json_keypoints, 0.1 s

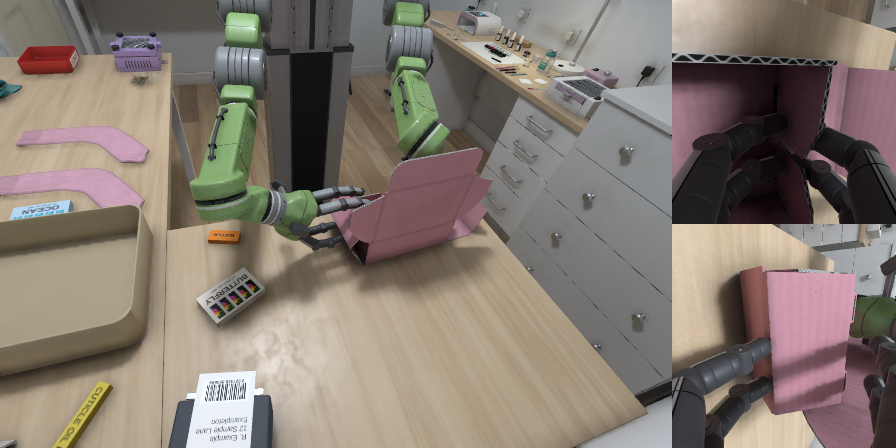R 544 -128 78, -2 85 -53, -2 53 85, 78, tips 19 -17 144, 18 77 146, -18 77 145, -18 -19 146. L 524 117 27, -7 41 -91, -3 91 41, 0, tips 18 9 147, 18 -5 145, -18 -5 140, -18 10 143. Base. Camera 972 -339 566, -63 30 -71, 35 93 8
{"right": {"points": [547.3, -229.6, 142.0, 545.1, -154.0, 36.8, 543.6, -102.1, 119.4], "thumb": [19.1, -17.1, 143.8], "index": [18.4, 76.5, 145.7], "middle": [-18.4, 77.3, 145.3], "ring": [-18.4, -18.6, 145.8]}, "left": {"points": [531.9, 67.5, 136.1, 523.7, 125.8, 31.1, 524.3, 107.6, 22.8], "thumb": [17.9, 8.8, 147.3], "index": [18.4, -4.8, 145.1], "middle": [-18.4, -5.2, 140.2], "ring": [-18.4, 10.2, 142.6]}, "base": [0.0, 0.0, 0.000]}

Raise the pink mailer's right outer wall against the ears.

{"right": {"points": [547.3, -216.0, 148.9, 544.8, -139.6, 44.8, 543.5, -89.0, 125.7], "thumb": [18.9, -14.6, 142.7], "index": [18.4, 76.2, 145.9], "middle": [-18.4, 76.8, 144.9], "ring": [-18.4, -17.0, 145.1]}, "left": {"points": [530.6, 66.7, 130.9, 522.1, 126.2, 26.5, 522.7, 108.1, 18.1], "thumb": [18.0, -15.8, 133.4], "index": [18.4, 24.9, 126.4], "middle": [-18.4, 4.1, 135.9], "ring": [-18.4, -3.4, 136.2]}, "base": [0.1, 0.1, 0.000]}
